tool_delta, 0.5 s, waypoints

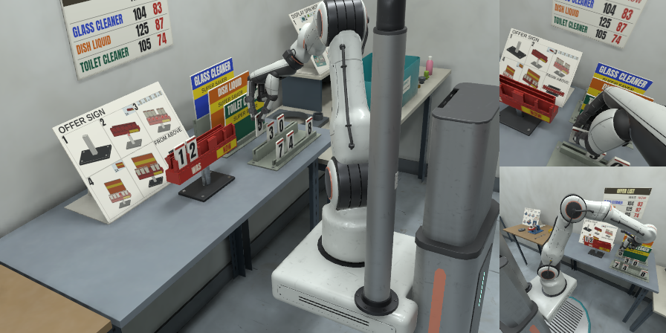R -15 629 1588, -22 94 -24, -82 -5 57, 0, tips 21 54 176, 34 74 178, 9 77 177, -14 59 81, -31 59 73. Base. Camera 1626, -3 46 89, 100 7 0

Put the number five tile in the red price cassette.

R588511455500505503500t501515495i498492497m499494497r500501499l501500500 B500500500
